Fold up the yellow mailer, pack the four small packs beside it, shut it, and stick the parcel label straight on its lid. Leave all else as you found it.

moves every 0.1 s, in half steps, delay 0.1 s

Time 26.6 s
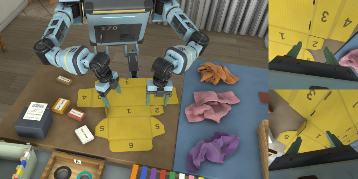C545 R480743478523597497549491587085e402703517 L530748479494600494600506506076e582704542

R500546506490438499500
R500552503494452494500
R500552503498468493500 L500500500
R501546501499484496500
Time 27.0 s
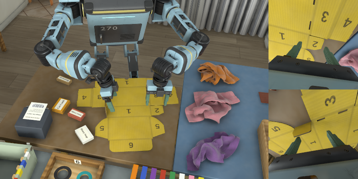C545 R480752480522598501501499600090e401707518 L530748479495600494600506506076e582705542

R500536500
R500520500
hold
hold
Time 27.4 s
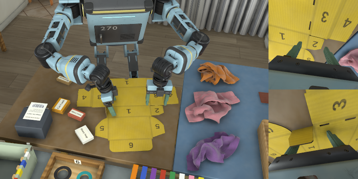C545 R480758480524597501493500600090e401710519 L530748479495600494600506506076e582705542

hold
hold
L500502497
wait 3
L503524497500498500500
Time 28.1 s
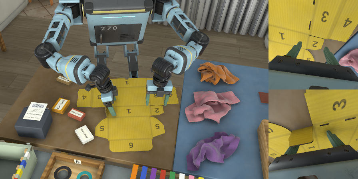C545 R480758480524597501493500600090e401710519 L530749479495600494600506506076e582705542

L506546497
L506548497
L500534497
L487520499
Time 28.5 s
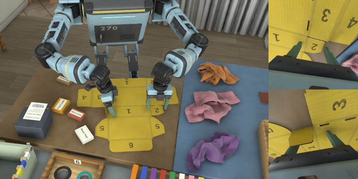C545 R480758480524597501493500600090e401710519 L531756479495600494600506507076e582708543

L477506498
L477506498
L484504499
L484494499
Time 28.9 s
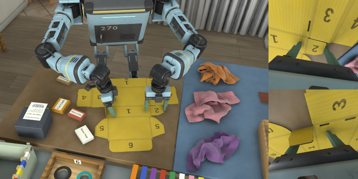C545 R480758480524597501493500600090e401710519 L529757479497600494600504507077e580709542

L484480499
L480464498
L474456498499500507500
L466454498500500514500e497478494
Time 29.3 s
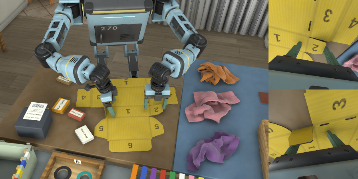C545 R479758480523597501494500600090e401710519 L528753478497600494600504507077e579707541

L460458498499502521487e499486496
L456470497498502523500
L452484498499502524475
L455502498500500523500
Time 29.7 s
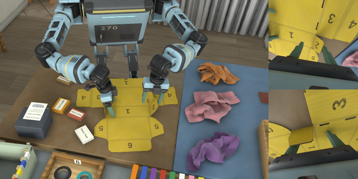C545 R479758480523597501494500600090e401710519 L523743478486599493599514507065e579704540

R506512503 L462522496500500520472
L472540498500500523500
L477550498499500524500
L486560497499498521500
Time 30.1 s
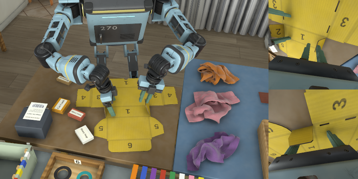C545 R479758480524597501494500600090e401710519 L514743478471595493595529506022e578707540

L480546498498500520500
L484536499499500516500
L493524499499500510500
L499514499
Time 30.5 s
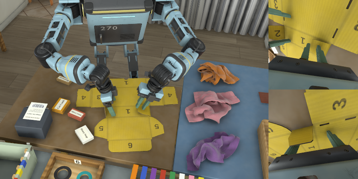C545 R479758480524597501494500600090e401710519 L510754477458591492590542506023e579716544

L499508499
L507482498
L516450501497502497500
L514426511484514485500e520452494
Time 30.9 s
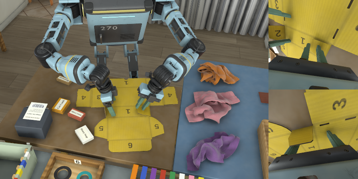C545 R479758480524597501494500600090e401710519 L511754478457590492590544506023e580716544

L503424525471530469506
L495446548474546469500
L496474568484556476510
L496492579491562480500
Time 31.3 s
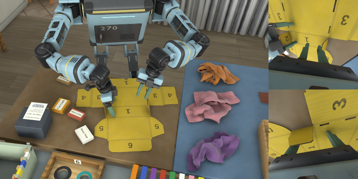C545 R479758480524597501494500600090e401710519 L512738484470594484594527480029e584707543

L496500585494564480509
L490502585495564482500
L485504582497562483508e501488499
L473510571497558483500e491490492
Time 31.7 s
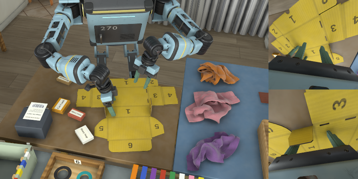C545 R479758480524597501494500600090e401710519 L511737502479597490577511437047e587705545

L459516557497552486507
L441522543498546487500
L430526535497542489507
L426528531497540489500
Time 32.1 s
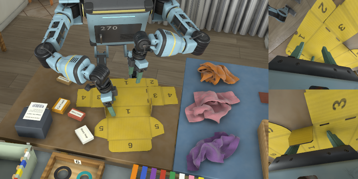C545 R479758480524597501494500600090e401710519 L502740516487599495546501411062e581704541

L424528530497540489507
L423528528497540489500
L430528527498536490500
L458518515499522496500
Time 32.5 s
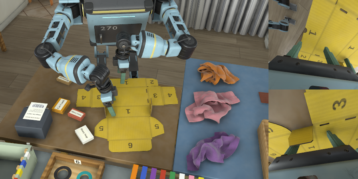C545 R479758480524597501494500600090e401710519 L485746522495600495517496401076e564706535

L487506504
L500500500500500500500
hold
L501504499
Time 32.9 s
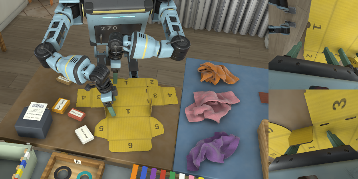C545 R480758480524597501494500600090e401710519 L479749525497600494507495400076e558706534

R503514503 L510524501
R503516503 L517544503500500503500e524518509
L511544500
R503518503 L506534494
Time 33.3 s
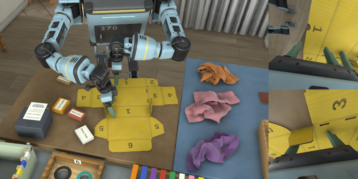C545 R480758480524597501494500600090e401710519 L481753525496600494507495400076e560708535

L501520484
L501508476
L502504477
L501502484
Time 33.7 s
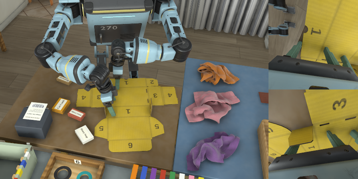C545 R480758480524597501494500600090e401710519 L482758523496600496507496400078e561710535

L501492487
L501478484
L501464482
L501456476493498502500
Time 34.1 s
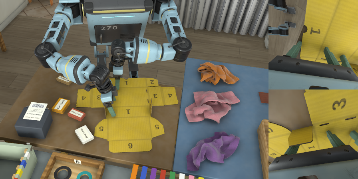C545 R480758479524597501494501600090e401710519 L482756522496600496506496400078e561709535

L502452469483498503500
L504452465472498503500
L504456459466496503500
L503464453465496505476
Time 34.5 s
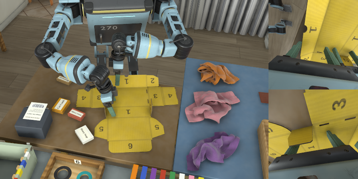C545 R480758479524597501494501600089e401710519 L482746519495599486507487401078e562704534

L505478452465496505500
L503496453468496505460
L503522453470496505471
L502540458472496503472
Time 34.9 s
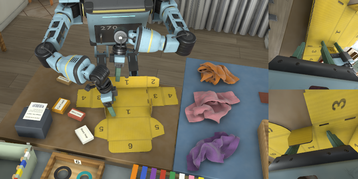C545 R480758479524597501494501600089e401710519 L483739511492593464510465407048e564699534

L504554467473496502500e509526506
L502560474476496502500e506528506
L502556477477496503500e504530507
L501554484482498505500
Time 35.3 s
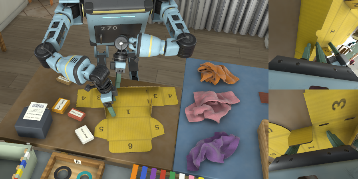C545 R480758479524597501494501600089e401710519 L483747504492584446513447416019e566704535

L501552490
L501546493500498500500
hold
L500538497
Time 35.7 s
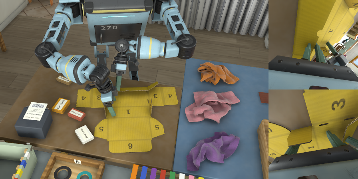C545 R480758480524597501494501600089e401710519 L483749502491577437515438423017e566706536

L500506508
L502470524511500500500
L518438531527504498500
L537422528540506496495
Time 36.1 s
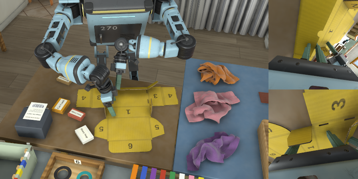C545 R480758480524597501494500600089e401710519 L483747505491579439515441421020e566705535

L559442531540506496500
L574472538532504498495e568476524
R501516504 L586490541525502500500
R501514504 L588498541520502500500
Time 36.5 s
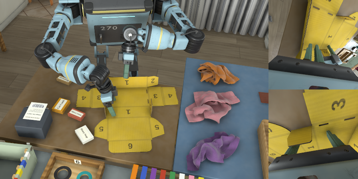C545 R480758480524597501494500600089e401710519 L495735512491592463510464407010e577697538

R501512504 L591504544520502500500
R501510504 L588504544520502500490
L590504545520502500500
L583504541517502500500
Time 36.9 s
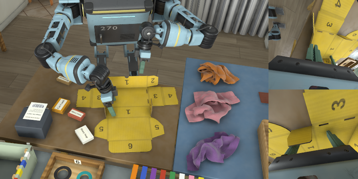C545 R480758480524597501494500600089e401710519 L515735522491597477509478403000e595698549

L551502525
L517502508504500499500
hold
hold
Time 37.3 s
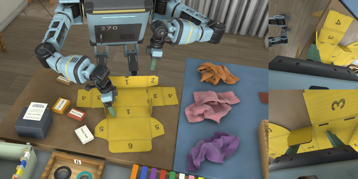C545 R480758480524597501494500600089e401710519 L526736528490598485508486401000e604698559

L498518520490500499500
L495538537482498499500e513514515
L496550524484498499500
L497554500492500500500
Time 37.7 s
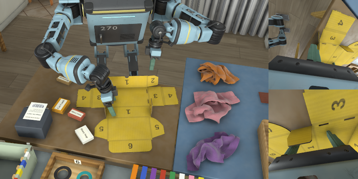C545 R480758480524597501494500600089e401710519 L526740532491597478509479403000e605700560

R501510501 L498558487
L501554482
L511532480
L518510478
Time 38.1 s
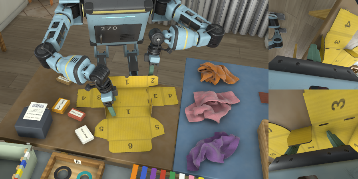C545 R480758480524597501494500600090e401710519 L525750531491596475509475403000e605706562

L518498476
L516494471
L511492472
L507494476500500500510
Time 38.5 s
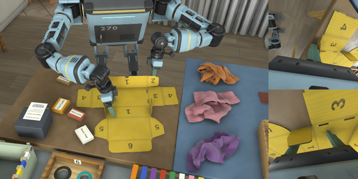C545 R480758480524597501494500600090e401710519 L529752525491596475508476403000e607706564

L501496479
L498496482500500500520
L491496483
L487496485500498500509
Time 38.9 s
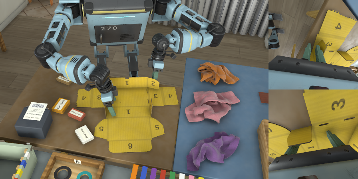C545 R480758480524597501494500600090e401710519 L530751521491596475508476403021e606705563

L480496486
L474496486499500501504
L472498489e481496479
L473500493
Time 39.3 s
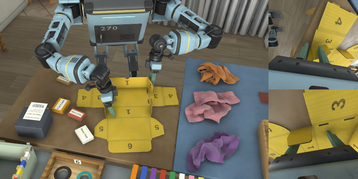C545 R480758480524597501494500600090e401710519 L526750518491596475509476403034e603706559

L473500496
L472502498500500500496
L470502499
L472502501500500500491
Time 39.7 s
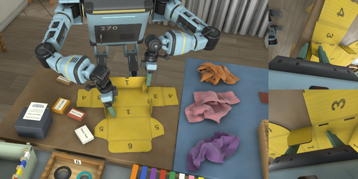C545 R480758480524597501494500600090e401710519 L520750517491596475509475404030e598705554

L473502505
L475504506500502500487
L479504507
L483502503
